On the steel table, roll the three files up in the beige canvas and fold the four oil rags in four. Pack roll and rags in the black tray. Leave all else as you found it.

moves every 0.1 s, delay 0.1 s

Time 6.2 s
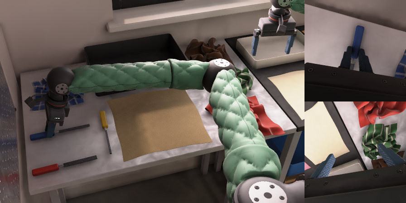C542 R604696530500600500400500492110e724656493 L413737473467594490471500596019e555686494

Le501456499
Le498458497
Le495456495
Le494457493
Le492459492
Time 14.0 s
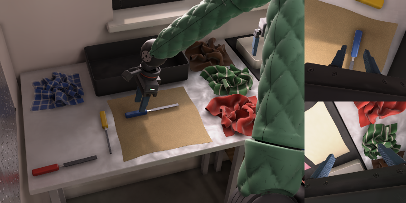C542 R605696530500600500400500492110e724655493 L486726496476597493471500596044e578586449

L465495467
L464499466501499500500e465495499
L465499466e464495497
L464498464e464496497
L465497465e466498498
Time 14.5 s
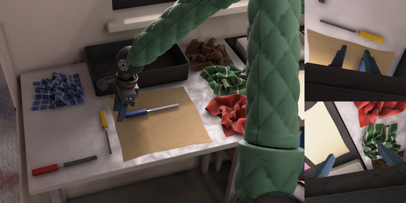C542 R605696530500600500400500492110e724655493 L467725478477597494470499596044e559579444

L465497465e466499497
L465498465e465500496
L465498466500499500500e466501495
L465497466e467501495
L465497465e467501494
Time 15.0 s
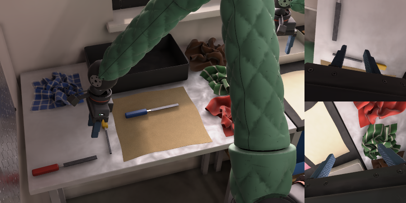C542 R604696530500600500400500492110e724655493 L448724460477597494470499595044e540576437

L465497465e466502493
L466499466500499501500e467503492
L467501466
L471506470
L478511477
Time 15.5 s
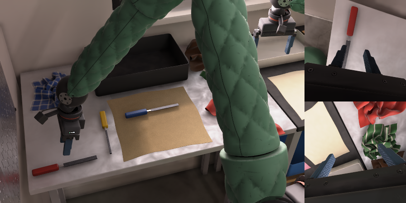C542 R604696530500600500400500492110e724655493 L430725443477597494469499595044e521575428

L485513484
L491511490
L496505494
hold
hold
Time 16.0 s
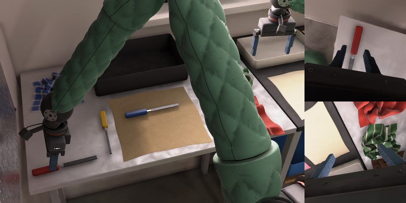C542 R604696530500600500400500492110e724655493 L423731437477597493469499595044e513577427

hold
hold
hold
L501498500
L502498500
hold
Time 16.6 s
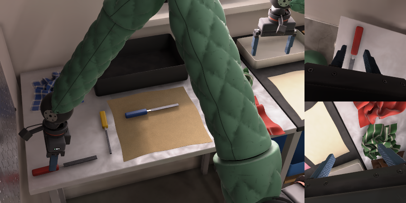C542 R604696530500600500400500492110e724655493 L423731437477597493469499595044e513577427

hold
hold
L500504499
L500511499
L500515499
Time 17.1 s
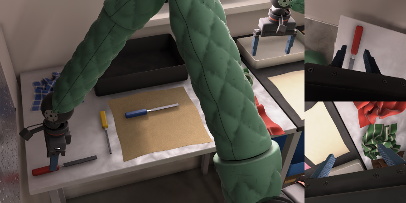C542 R604696530500600500400500492110e724655493 L423732437477597493469499595044e511578428

L500513500
L501507499
hold
hold
hold
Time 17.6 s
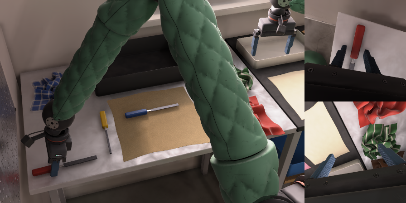C542 R604696530500600500400500492110e724655493 L423737437477597493469499595044e508580429

hold
hold
L501498500500500500460
L501498499500500500460
L501498499500500500460
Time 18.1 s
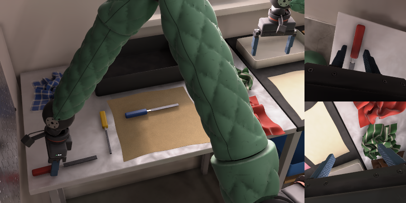C542 R604696530500600500400500492110e724655493 L423737437477597493469499595021e508580429

L501498499500500500479
hold
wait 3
L503487501
L508477505
L519474513
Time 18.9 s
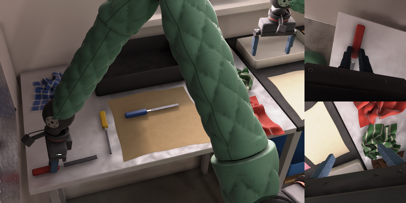C542 R604696530500600500400500492110e724655493 L424734438477597493469499595019e513578429

L529476522
L535485527e536499518
L536494529500501499500e532503519
L538498530e533505521
L538498529e535507521
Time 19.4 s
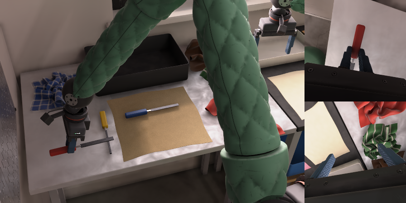C542 R604696530500600500400500492110e724655493 L440727451477597493469500595019e532576435

L539497528501500499500e535507519
L540497529e536508519
L539497530
L538497530500500499500
L539498530500501498500
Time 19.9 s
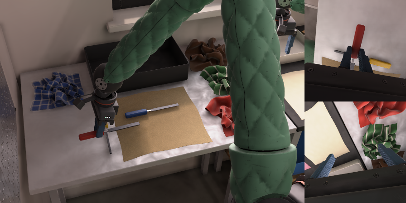C542 R604696530500600500400500492110e724655493 L461727467478597494469499595019e553577441

L538497529
L539497530
L539498530e533512512
L539499529501500499500e530512511
L536501528e529515513
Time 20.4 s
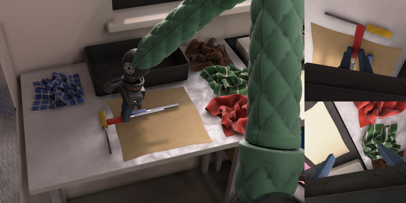C542 R605696530500600500400500492110e724655493 L481726483479598494470500595019e571581445

L527511521e525522521
L516521511500501499500e516527527
L508523504e508525525
L502518501e503521520
L500509499
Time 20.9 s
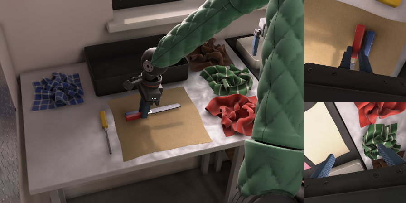C542 R605696530500600500400500492110e724655493 L492735491481598494471500596019e579589452

hold
hold
hold
hold
hold
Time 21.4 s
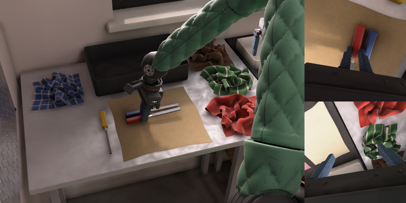C542 R605696530500600500400500492110e724655493 L492736491481598494471500596019e579590453

L499499499
hold
L499499498
hold
hold
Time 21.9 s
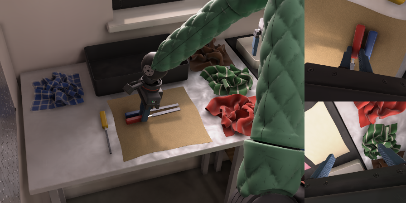C542 R605696530500600500400500492110e724655493 L492736491481598494471500596019e579590453

hold
L499499499500500500510
L499499499500500500505
hold
hold
hold
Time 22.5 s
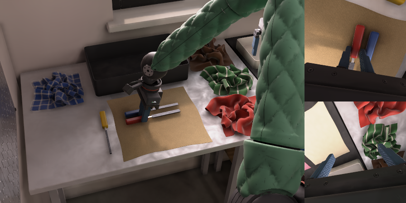C542 R605696530500600500400500492110e724655493 L492736491481598494471500596024e579590453

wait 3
L500491499
L499483499
L499480498e502496496
L499482498e499496496
L499488498
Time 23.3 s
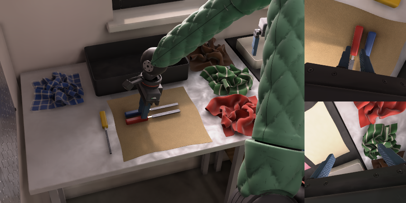C542 R605696530500600500400500492110e724655493 L492730491481598494471500596024e580586449

L499495499
hold
hold
L497498498500503499518
L494496497499508499500
